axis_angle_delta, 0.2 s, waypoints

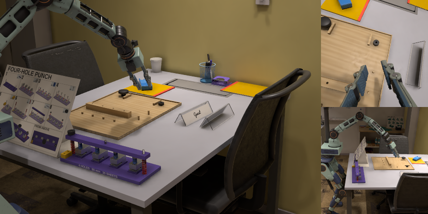R 764 -87 156, 55 6 -83, 51 -81 28, 36. Base. Camera -712 -1403 762, 72 60 -34, 63 -78 -2

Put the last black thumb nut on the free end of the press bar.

position: 6.1 0.7 -2.7; rotation: 0.58 -0.32 -0.75 14.7
base: 0.0 0.0 0.0
